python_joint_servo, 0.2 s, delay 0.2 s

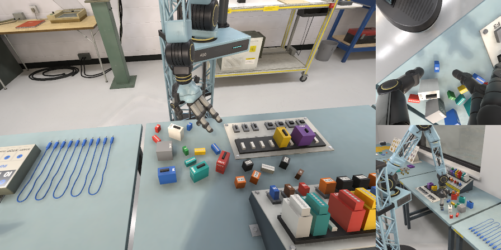R joints 48 29 10 138 2 12 -72, 414 -254 63, 8 5 -100, 86 51 10, 68, tips 0 -47 176, 30 125 157, 0 45 178, -30 116 165. Torso joints 518. Camera 964 -509 585, -67 30 -68, 44 90 -3
arm.servo_j([0.841, 0.502, 0.179, 2.409, 0.031, 0.204, -1.250])
arm.gripper.move(0.068)
arm.move_thumb(0.000, -0.047, 0.176)
arm.move_index(0.030, 0.125, 0.157)
arm.move_middle(0.000, 0.045, 0.178)
arm.move_ring(-0.030, 0.116, 0.165)
torso.move(0.518)

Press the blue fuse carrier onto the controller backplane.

arm.servo_j([0.841, 0.507, 0.179, 2.407, 0.028, 0.202, -1.252])
arm.move_index(0.030, 0.124, 0.157)
arm.move_middle(0.000, 0.046, 0.178)
arm.move_ring(-0.030, 0.122, 0.159)
